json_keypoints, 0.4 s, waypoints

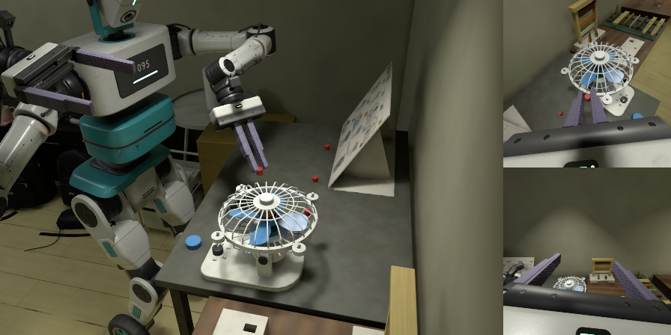R 414 -350 501, 96 22 -15, 20 -97 -14, 128. L 549 -76 209, 59 -36 -73, -51 -86 1, 16. Base. Camera 1002 -828 773, -45 71 -54, 86 50 -6
{"right": {"points": [298.5, -376.4, 519.2, 399.3, -278.3, 511.3, 428.9, -421.8, 490.9]}, "left": {"points": [478.4, -33.3, 295.8, 539.8, -91.5, 208.9, 558.1, -60.9, 208.6]}, "base": [0.0, 0.0, 0.000]}

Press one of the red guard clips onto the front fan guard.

{"right": {"points": [298.3, -376.2, 519.0, 399.1, -278.0, 511.0, 428.7, -421.6, 490.6]}, "left": {"points": [461.3, -62.4, 292.2, 526.8, -113.9, 205.2, 537.2, -96.3, 205.0]}, "base": [0.4, -0.2, 0.000]}
